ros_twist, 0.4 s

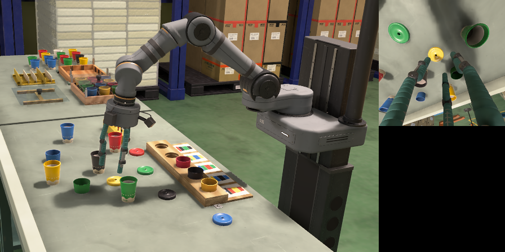R 678 -51 76, 12 -5 -99, -10 99 -6, 63. Base. Camera 1114 1258 706, -44 -83 -34, -89 45 6

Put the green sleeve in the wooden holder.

twist: {linear: {x: 0.189, y: 0.004, z: -0.025}, angular: {x: -0.05, y: -0.09, z: 0.34}}
gripper: {position: 0.063}
cmd_vel: {linear: {x: 0.000, y: 0.000}, angular: {z: 0.000}}
